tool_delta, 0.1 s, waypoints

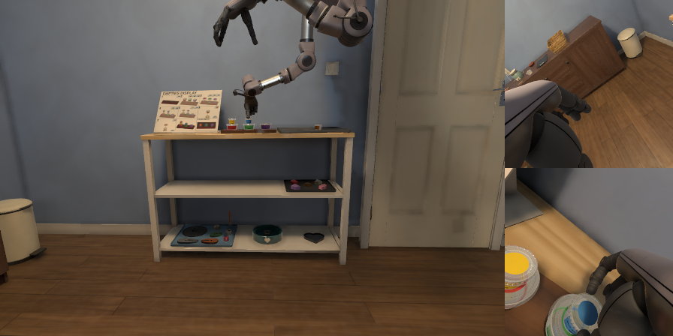R -23 35 1617, 1 100 -1, 5 1 100, 27, tips 15 17 109, 23 74 110, 5 46 62, -12 44 55, -28 40 50. L -46 -228 924, 0 100 0, 100 0 -2, 96, tips 15 12 123, 26 -105 124, 5 -106 125, -16 -106 122, -40 -102 103. Base. Camera 913, 0 20 98, 100 2 0

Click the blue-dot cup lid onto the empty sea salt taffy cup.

R495499509501500500484t502512497i499488495m500500500r500499501l500500501 L500500500 B500500500
